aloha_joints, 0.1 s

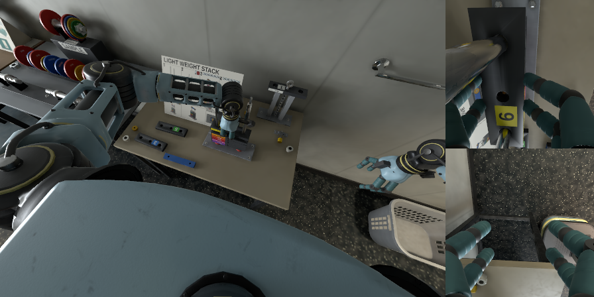R joints 37 72 -51 91 -105 78 11, 444 -439 162, 0 0 -100, -100 -7 0, 64, tips 19 -40 131, 19 40 131, -19 40 131, -19 -41 131. L joints 74 36 -96 102 -111 77 -111, 454 113 164, 8 1 -100, -100 1 -8, 43, tips 19 10 130, 19 -50 131, -19 -49 132, -19 10 131. Torso joints 776. Base. Camera 114 21 715, 42 15 -90, 34 -94 0
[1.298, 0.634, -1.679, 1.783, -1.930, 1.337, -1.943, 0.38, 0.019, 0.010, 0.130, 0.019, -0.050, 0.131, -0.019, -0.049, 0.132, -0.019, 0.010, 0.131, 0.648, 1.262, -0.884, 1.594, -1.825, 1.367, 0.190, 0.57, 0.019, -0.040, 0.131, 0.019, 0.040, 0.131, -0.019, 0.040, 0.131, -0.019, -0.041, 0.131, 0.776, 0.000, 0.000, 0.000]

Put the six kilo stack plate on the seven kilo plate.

[1.261, 0.618, -1.702, 1.748, -1.975, 1.291, -1.941, 0.25, 0.019, -0.016, 0.115, 0.020, 0.003, 0.118, -0.018, 0.004, 0.118, -0.019, -0.029, 0.099, 0.646, 1.265, -0.884, 1.596, -1.823, 1.365, 0.190, 0.57, 0.019, -0.040, 0.131, 0.019, 0.041, 0.131, -0.019, 0.041, 0.131, -0.019, -0.040, 0.131, 0.776, 0.000, 0.000, 0.000]
